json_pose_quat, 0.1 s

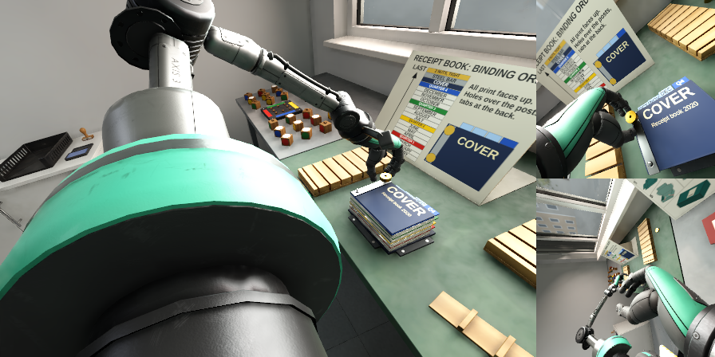R 423 -122 1137, -28 93 25, 70 38 -60, 19, tips 15 30 124, 24 64 125, 6 64 125, -10 40 66, -22 39 59. L 461 490 842, 0 2 -100, -100 -6 0, 31, tips 14 -24 124, 24 -70 125, 6 -70 125, -10 -40 66, -22 -39 60. Base. Head 73 34. Camera 111 85 1249, 13 79 -60, 94 -30 -18
{"right": {"position": [0.423, -0.122, 1.137], "rotation": [0.755, -0.506, -0.345, -0.234], "gripper": 0.019, "thumb": [0.015, 0.030, 0.124], "index": [0.024, 0.064, 0.125], "middle": [0.006, 0.064, 0.125], "ring": [-0.010, 0.040, 0.066], "little": [-0.022, 0.039, 0.059]}, "left": {"position": [0.461, 0.490, 0.842], "rotation": [0.008, -0.728, 0.685, 0.005], "gripper": 0.031, "thumb": [0.014, -0.024, 0.124], "index": [0.024, -0.070, 0.125], "middle": [0.006, -0.070, 0.125], "ring": [-0.010, -0.040, 0.066], "little": [-0.022, -0.039, 0.060]}, "base": [0.000, 0.000, 0.000], "head": [1.269, 0.594]}

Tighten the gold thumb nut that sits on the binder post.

{"right": {"little": [-0.021, 0.039, 0.059]}, "left": {"position": [0.461, 0.488, 0.842], "rotation": [0.002, -0.781, 0.624, 0.003], "gripper": 0.030, "thumb": [0.015, -0.025, 0.124], "index": [0.023, -0.068, 0.125], "middle": [0.007, -0.070, 0.125], "little": [-0.021, -0.039, 0.059]}, "base": [0.000, 0.000, -0.001], "head": [1.266, 0.595]}
